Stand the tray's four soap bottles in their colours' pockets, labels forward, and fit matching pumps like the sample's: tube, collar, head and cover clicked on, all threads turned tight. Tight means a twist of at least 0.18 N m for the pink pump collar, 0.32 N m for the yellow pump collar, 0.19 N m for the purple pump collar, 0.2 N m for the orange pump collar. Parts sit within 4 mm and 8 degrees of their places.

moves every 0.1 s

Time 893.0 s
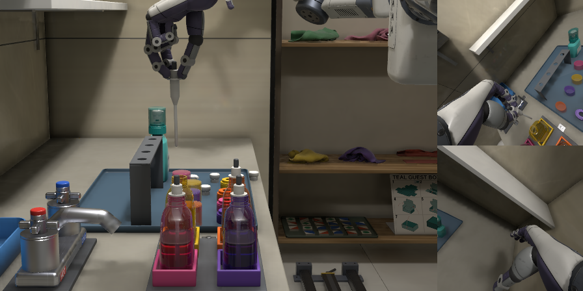C511 R494495693500600500401500517096t515488623i521606624m504606625r487607622l472604602e569493735 L484522513495600502592506462006t515465624i524445626m506443625r490457556l478459551e581492469

L505517480
L502514493
hold
hold
hold
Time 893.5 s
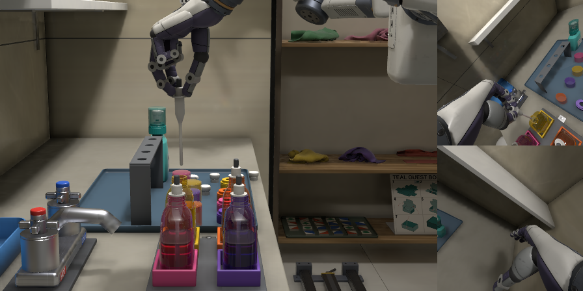C511 R494495693500600500401500517096t515488623i521606624m504606625r487607622l472604602e569493735 L485527508495600502592505462006t515465624i524445626m506443625r490457556l478459551e585494468

hold
hold
L499506500
L499515500500500501500
L499528500
L500536500
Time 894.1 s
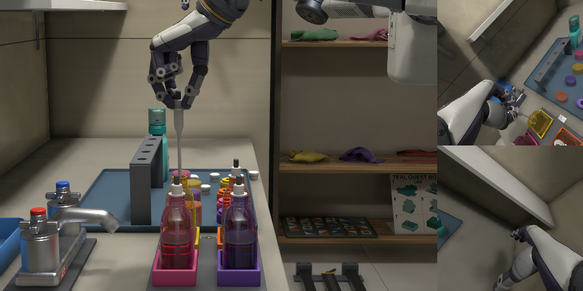C511 R494495693500600500401500517096t515488623i521606624m504606625r487607622l472604602e569493735 L485532508494600502592506462006t515465624i524445626m506443625r490457556l478459551e586494468

L500541500e502505501
L500538500
L500530500
L501524500
L501519500
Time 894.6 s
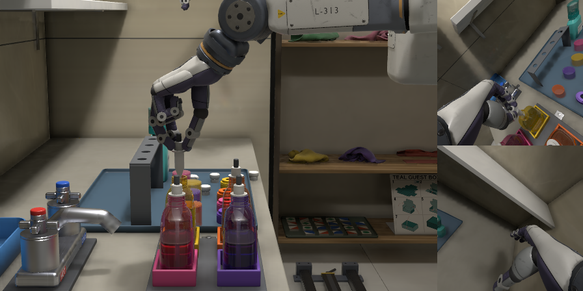C511 R493495693500600500401500517096t515488623i521606624m504606625r487607622l472604602e569493735 L485549508494600502592506462006t515465624i524445626m506443625r490457556l478459551e586495468

L500518500
L500517500
L500517500
L500516500
L500513500
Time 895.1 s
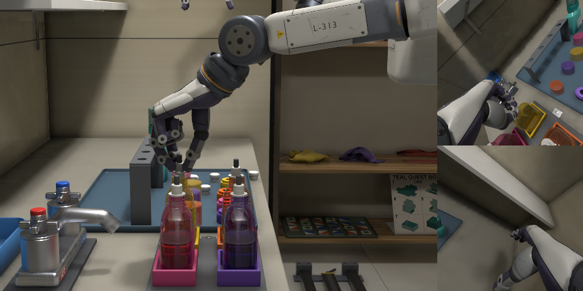C511 R494495693500600500401500517096t515488623i521606624m504606625r487607622l472604602e569493735 L485557508494600502592506461006t515465624i524445626m506443625r490457556l478459551e585495468

L500508500
hold
L500501500
hold
hold
Lt502490497i498506498m500505498
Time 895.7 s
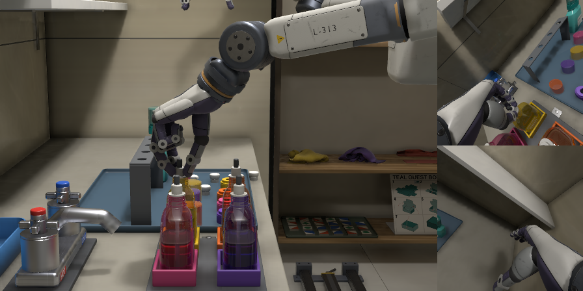C511 R494495693500600500401500517096t515488623i521606624m504606625r487607622l472604602e569493735 L485558508494600502592506462006t515465624i524445626m506443625r490457556l478459551e584494468

Lt501496499i499502499m500502499
Lt500501500i500499500m500499500
Lt500503500i500497500m500496500
Lt500505500i500495500m500495500
Lt500505500i500492500m500493500r500502504l500500503
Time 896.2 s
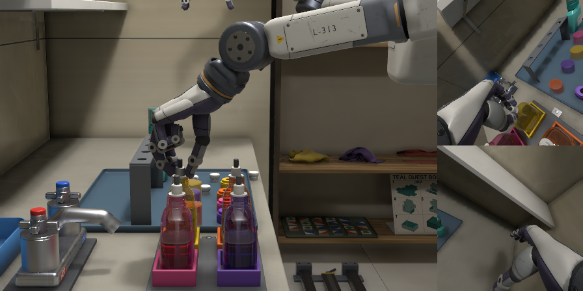C511 R494495693500600500401500517096t515488623i521606624m504606625r487607622l472604602e569493735 L485558508494600502592506462015t515470624i524441626m506440625r490457556l478459551e584494469

Lm500494501r500501504l500501503
Lt501500500i500497500r500502507l501502506
L500498500t501504500i500495500m500495500l500501503
L500491500t500514500i500485500m500486500r500500503
L501483500r500500502l500500502
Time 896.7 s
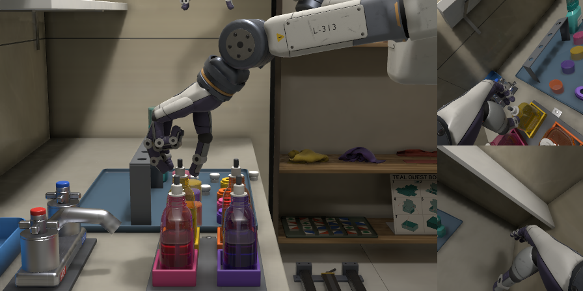C511 R493495693500600500401500517096t515488623i521606624m504606625r487607622l472604602e569493735 L485557508494600502592506462039t515480625i524426626m506426626r490459563l478460556e585494468

L502474501r500500502
L504470504r500500502
L507476511l500500501
L511489520499501499500r500500501
L516508532499503499500l501500501
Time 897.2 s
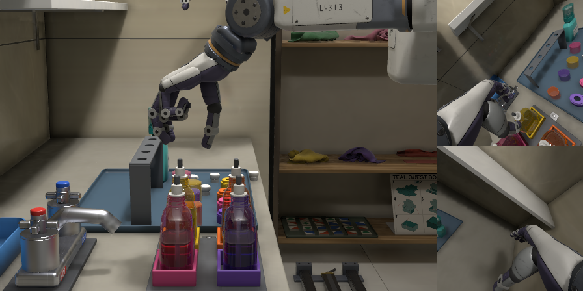C511 R494495693500600500401500517096t515488623i521606624m504606625r487607622l472604602e569493735 L488547513495600501592505461050t515486624i524421626m506421626r490459566l478460559e587495468

L519522541499504498500
L522533548500505498500
L522537549500505497500l500501501
L523541550500505497500
L521543547499505498500
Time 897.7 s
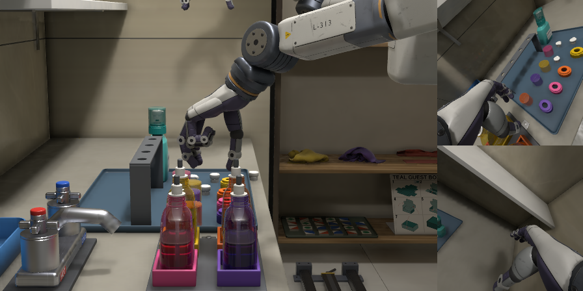C511 R494495693500600500401500517096t515488623i521606624m504606625r487607622l472604602e569493735 L499563535499600501589501454050t515486624i524421626m506421626r490460566l479461560e581492469

L519544542499505498500
L516543535
Re500500499 L510537522500502499500e472505509
L505527511e485508506
L501515502
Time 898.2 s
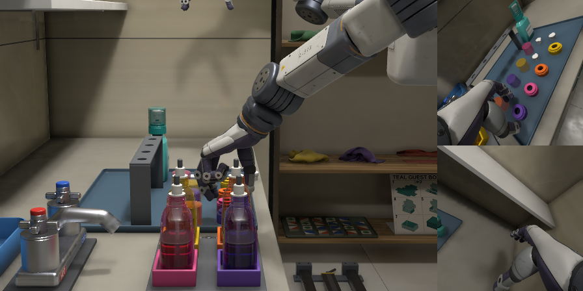C511 R493495693500600500401500517096t515488623i521606624m504606625r487607622l472604602e569493735 L505580547501600500587499450050t515486624i524421626m506421626r490460566l479461560e566493473

hold
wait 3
L500500500
hold
hold
L500508500
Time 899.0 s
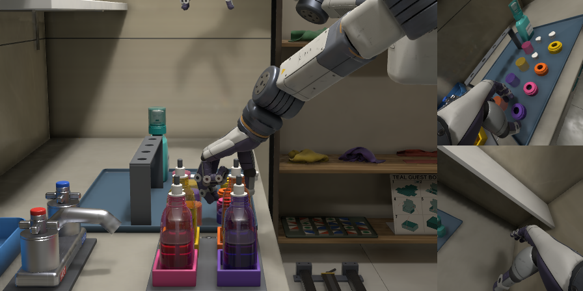C511 R494495693500600500401500517096t515488623i521606624m504606625r487607622l472604602e569493735 L504581547500600500587500450050t515486624i524421626m506421626r490460566l479461560e565493473

L500515500t500495500i500505500m500506500
L500520500
L499519500t500495500i500506500m500506500
L500513500t500496500i500506500m500506500
Lt500496500i500506500m500506500
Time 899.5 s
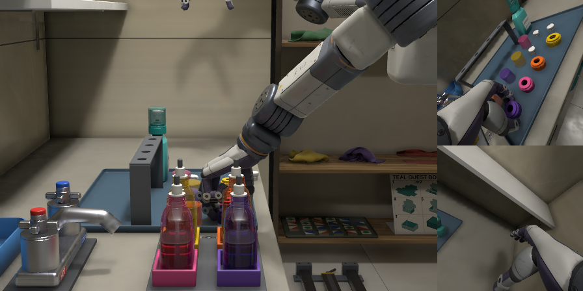C511 R493495693500600500401500517096t515488623i521606624m504606625r487607622l472604602e569493735 L504589547500600500587499450037t515480624i524428626m506429626r490460566l479461560e561495475

Lt500496500i500506500m500506500
Lt501500500i500507500m500500499
Lt501488498i499506499m500505498r500500499l500499499
Lt502475494i498510497m499511496r500500497l501500497
Lt503470491i498512495m499513495l501500497
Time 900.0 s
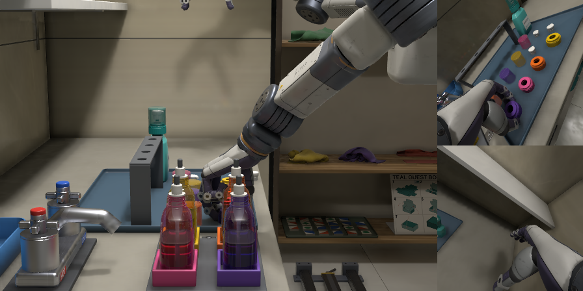C511 R493495693500600500401500517096t515488623i521606624m504606625r487607622l472604602e569493735 L504589547500600500587500450032t515479624i524432626m506432625r490460564l479461558e561495475

L500496500t502477494i499510497m500510497r500500497l501500497
L502490499i499511497m500510496r500500497l501500497
L507478497500495500500t501478494i498512497m500511496r500500497
L515466493500485500500t502477494r500500497l500500498
L520455487500471500500t502476493i498513496r500500497l500500498
